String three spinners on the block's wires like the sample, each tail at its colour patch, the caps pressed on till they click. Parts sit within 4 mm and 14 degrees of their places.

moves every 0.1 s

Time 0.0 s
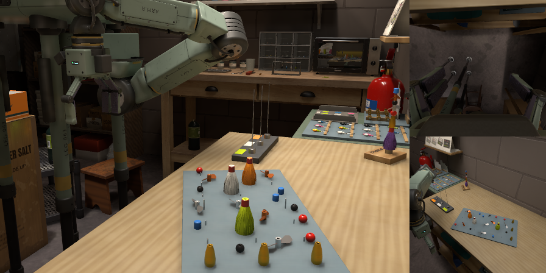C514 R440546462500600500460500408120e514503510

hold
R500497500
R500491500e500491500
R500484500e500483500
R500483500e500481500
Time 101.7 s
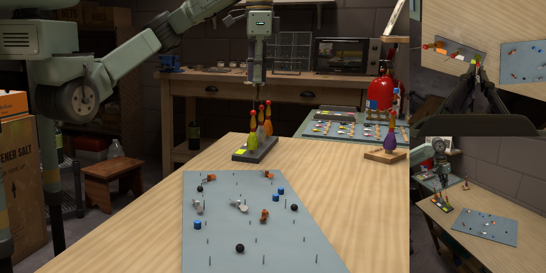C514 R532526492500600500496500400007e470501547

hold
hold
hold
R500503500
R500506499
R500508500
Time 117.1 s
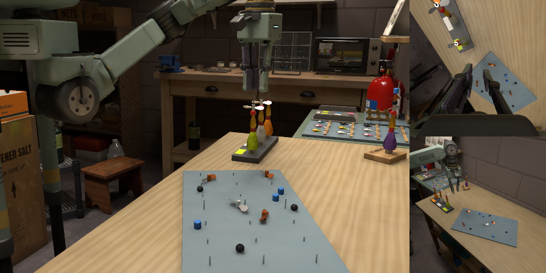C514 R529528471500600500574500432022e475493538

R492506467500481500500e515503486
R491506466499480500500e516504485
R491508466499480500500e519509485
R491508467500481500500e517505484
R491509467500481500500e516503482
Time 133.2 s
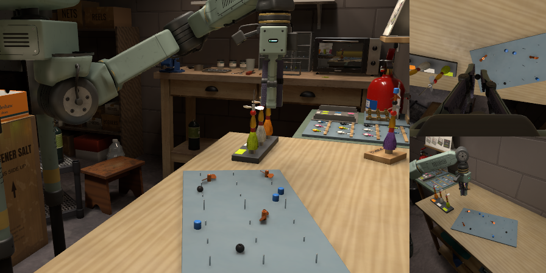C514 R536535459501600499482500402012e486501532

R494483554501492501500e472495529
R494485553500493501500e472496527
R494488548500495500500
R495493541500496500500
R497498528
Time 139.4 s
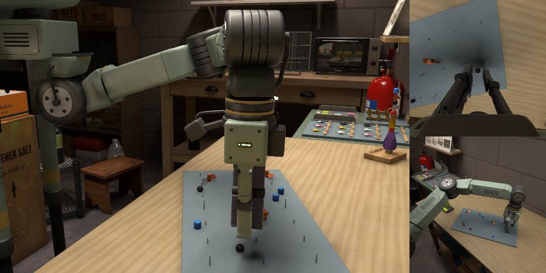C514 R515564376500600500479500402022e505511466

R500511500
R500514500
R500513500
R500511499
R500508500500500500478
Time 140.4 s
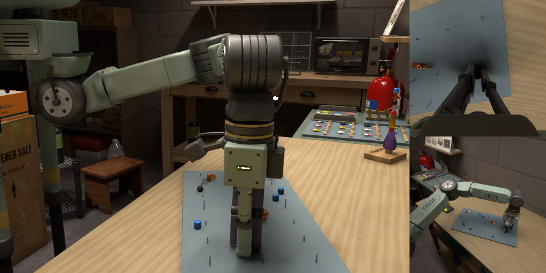C514 R515571376500600500479500402011e506514466

R501480503
R502467511
R504460521
R506459532500499500500
R507464539
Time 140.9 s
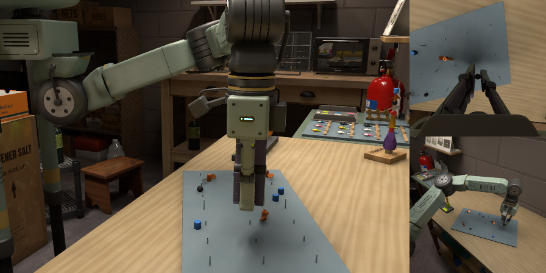C514 R517555384500600499479499402011e505507473

R508470545501498500500e494481539
R509473548501498500500
R509477550501498501500
R509479551500498501500
R509482552501498501500
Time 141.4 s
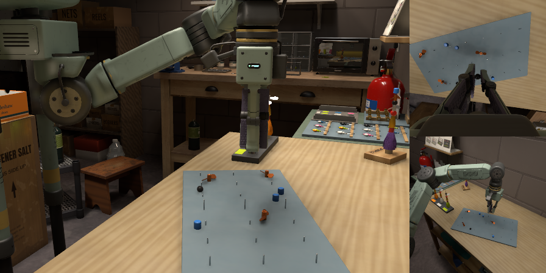C514 R521541409500600499482499402011e501500495

R510484552501498500500
R510485553501498500500
R510486554500497501500
R510487555
R510489554501498500500
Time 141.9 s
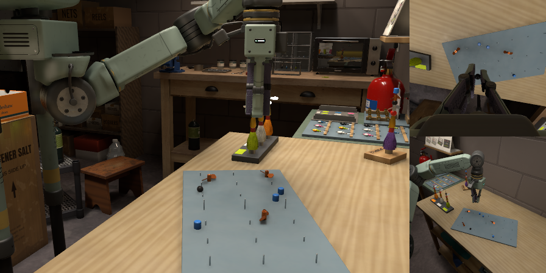C514 R526534434500600499486499401011e494499517

R510490554501498500500
R510491554501498500500e480501533
R510492553501498500500e480502531
R510492555501498500500e480503529
R510493555500498500500e481505527
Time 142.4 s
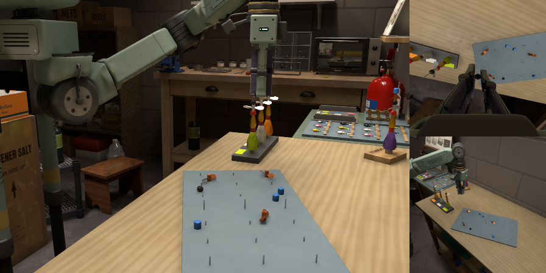C514 R531529464500600500490500401011e484501534

R510494554500498500500e481504524
R510494554501497500500e480502522
R510495555e475493520
R510497554501498500500e476493517
R510498553500498500500e481499515
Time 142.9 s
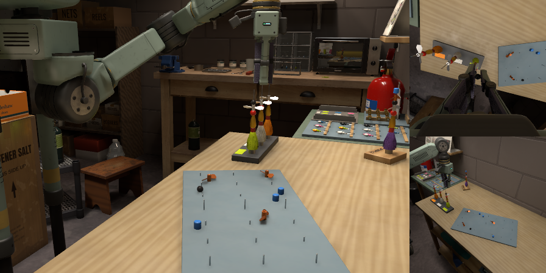C514 R536526493500600500494500400011e472501546

R509500547500498500500e486504513
R507501539
R505503527
R503505515
R502504506
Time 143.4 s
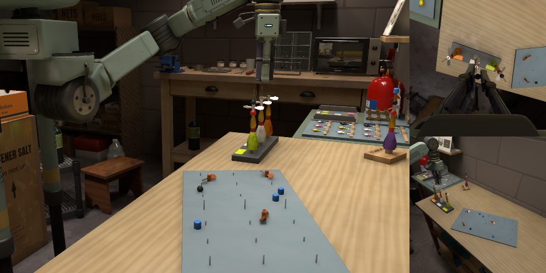C514 R539527510500600499495499400011e468503551

hold
R500500500
hold
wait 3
R500504500
R500507500
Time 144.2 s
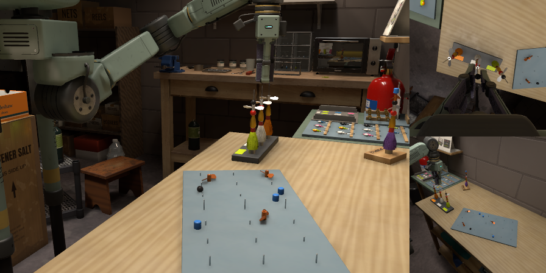C514 R539528511500600500495500400011e467503551

R500509501
R500510500
R500515500
R500520500
R500519500
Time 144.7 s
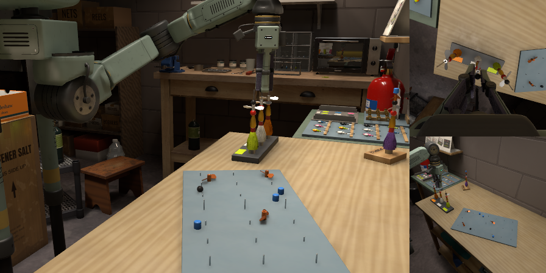C514 R540534511500600500495500400011e467507553

R500513500500500500511
R500507500
hold
hold
hold
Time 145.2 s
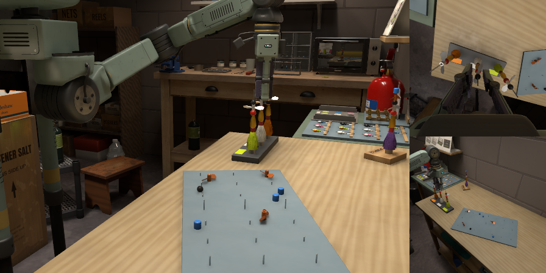C514 R540539511500600500495500400022e467509554

hold
R500489500
R500479500
R498472498
R497473493
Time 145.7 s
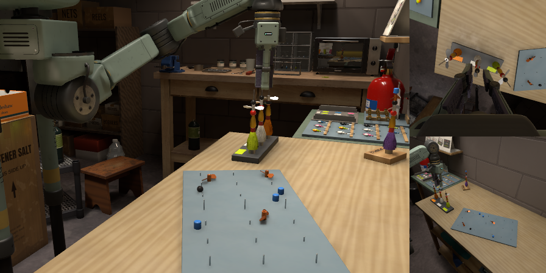C514 R539530510500600500495500400022e467506552

R491481479500503500500
R485490464500506500500
R481497453500510500500
R481500448500512500500
R482504446500513500500e514495486
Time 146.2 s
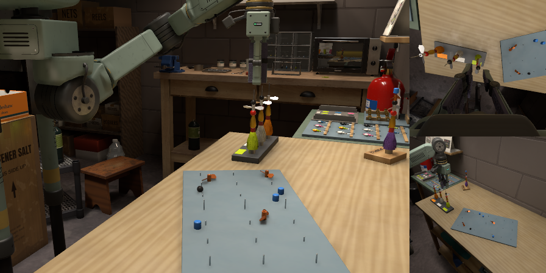C514 R531526489501600500481500402022e471502548

R482506444500514501500e516495483
R482509445500514501500e518497482
R481510446499513501500e520499481
R480513448499513500500e520500480
R479515449499513500500e520501479
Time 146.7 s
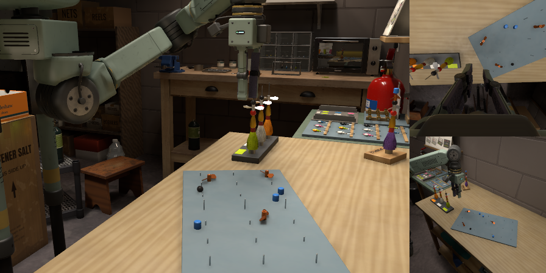C514 R521532462500600501458501409022e480500538

R477518450499514500500e520502478
R475521453499514500500
R472526456499513500500
R471530460500513501500
R472534467500513501500
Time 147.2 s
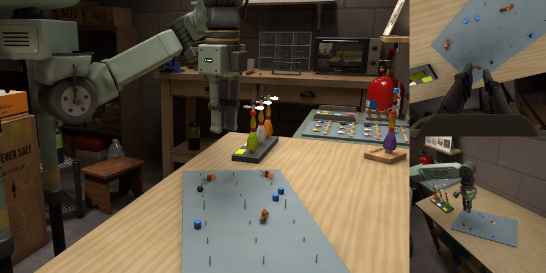C514 R508545439500600501437501422022e490502526

R474539473499513500500
R480540481499511500500
R486538488499508500500e509515495
R493529495499505501500e504510499
R498518499e502507501
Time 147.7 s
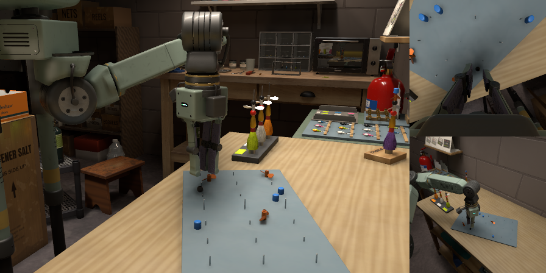C514 R500562431500600500426500433022e496509521

R500508500e501505501
R500503500
hold
hold
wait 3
R501505499
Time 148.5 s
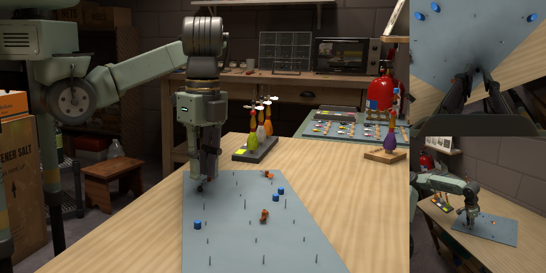C514 R500564431500600500426500433022e497510521

R501511499
R501514499
R501514500
R500511500
R500507500500500499478
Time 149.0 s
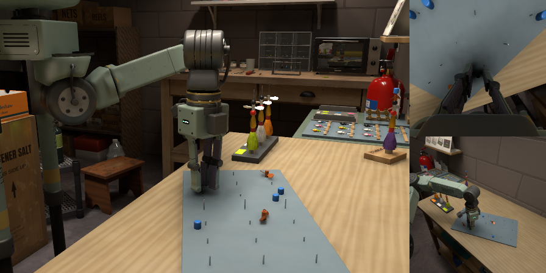C514 R500570431499600500426500433022e498513521

R500504500
hold
hold
R500500500
hold
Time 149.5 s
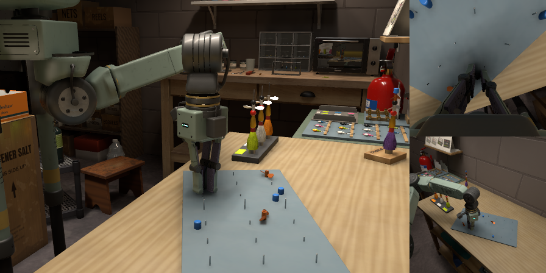C514 R500571431500600500426500433012e498513521

hold
R500491500
R501479501
R503464505500498500500
R505455511500496501500
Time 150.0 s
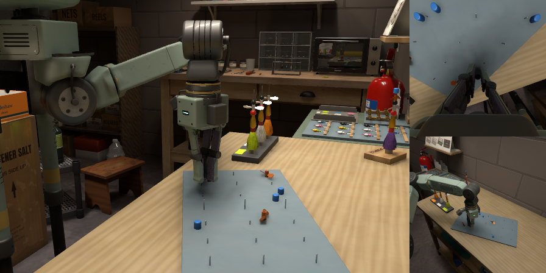C514 R501563432501600500427500432011e496510522

R509451518500494501500
R512452525500492500500
R515458532501490500500
R518464538501489500500e479488522
R521469543501489500500e477490524
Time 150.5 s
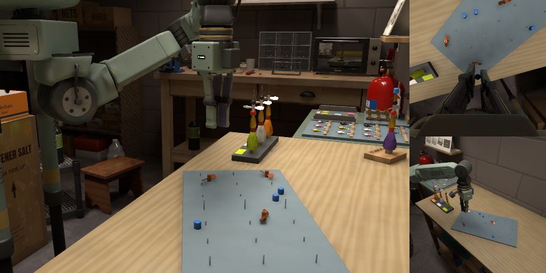C514 R507540446500600500438500422011e487502531

R522474545500489500500
R522478546500489500500
R524481549501489500500
R524485549501489500500
R525487550501488500500e482500517
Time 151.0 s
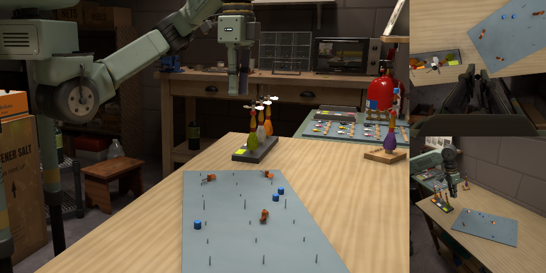C514 R519529470500600499455499411011e477502543

R524491549501489500500e483500515
R524492551501489500500e485501513
R525495552501489500500e487503512
R525496552501488499500e489501509
R525498550501489499500
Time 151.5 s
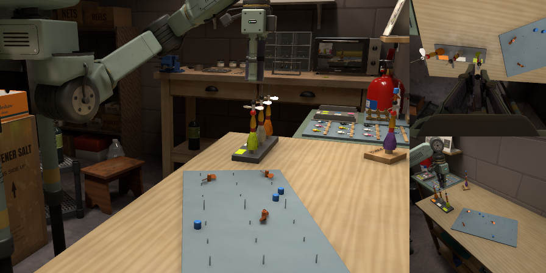C514 R530525494499600499471499404011e470503549

R525499550501489499500
R525501551501489500500
R524503550501489500500
R522505544501491499500
R519506537501493499500
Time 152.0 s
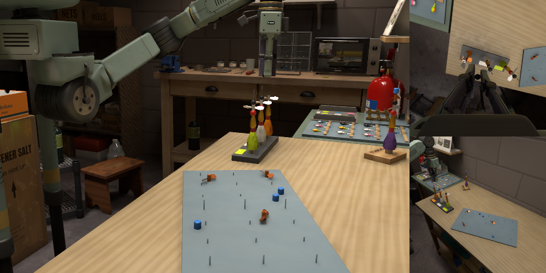C514 R542525520499600499491499400011e468505551

R513506525
R508506515
R504504506
hold
hold
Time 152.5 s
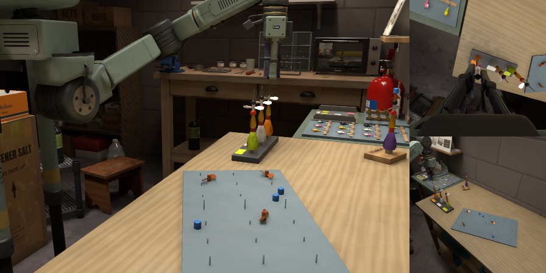C514 R547527530500600500495500400011e469506551

hold
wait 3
R500504499
R500507499
R500509500e496500503
R500510500e494497503
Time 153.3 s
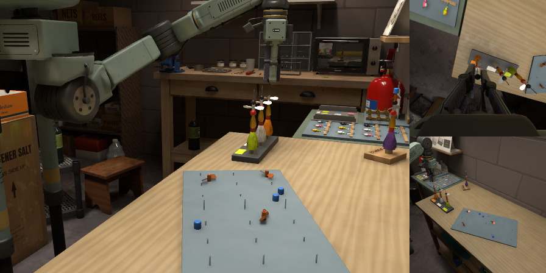C514 R547530529500600500495500400011e468506552

R500515500e493496503
R500519500
R500518500
R500514500499499500511
R500507500
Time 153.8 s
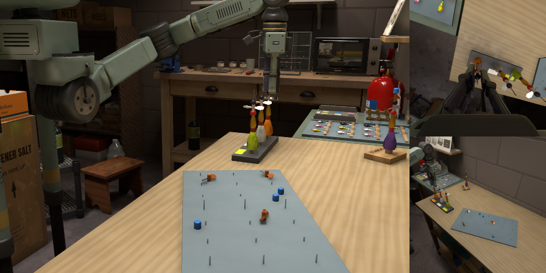C514 R547538529500600500496500400012e466508554

R500502500500500500500
hold
hold
R500500500
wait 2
R500491500
R500481500
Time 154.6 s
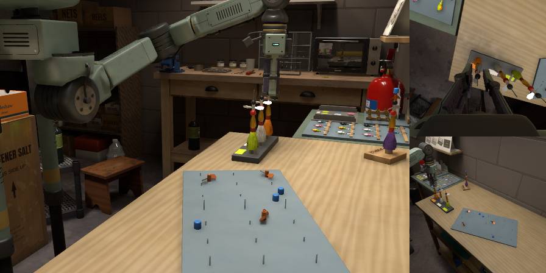C514 R547538529500600500496500400023e466507554

R499472499
R495471497500499500500
R484478489500496500500
R472488480500493500500
R464497471500489500500
